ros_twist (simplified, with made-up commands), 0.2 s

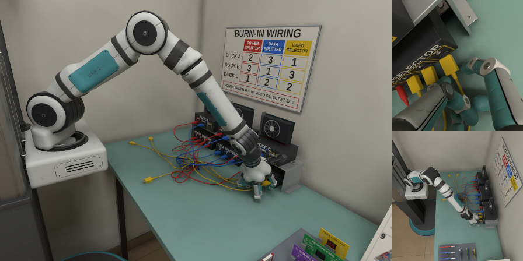R 652 -336 821, 54 0 -84, -84 0 -54, 39, tips 0 28 99, 21 -7 146, 16 22 108, -16 22 108, -18 -6 147. Base. Camera 16 -758 1305, 56 75 -36, 81 -58 6

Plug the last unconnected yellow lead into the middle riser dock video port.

twist: {linear: {x: -0.004, y: 0.003, z: -0.009}, angular: {x: 0.00, y: 0.00, z: 0.00}}
gripper: {position: 0.038}
thumb: {thumb_x: 0.000, thumb_y: 0.000, thumb_z: 0.000}
index: {index_x: 0.000, index_y: 0.000, index_z: 0.000}
middle: {middle_x: 0.000, middle_y: 0.000, middle_z: 0.000}
ring: {ring_x: 0.000, ring_y: 0.000, ring_z: 0.000}
little: {little_x: 0.000, little_y: 0.000, little_z: 0.000}
cmd_vel: {linear: {x: 0.000, y: 0.000}, angular: {z: 0.00}}
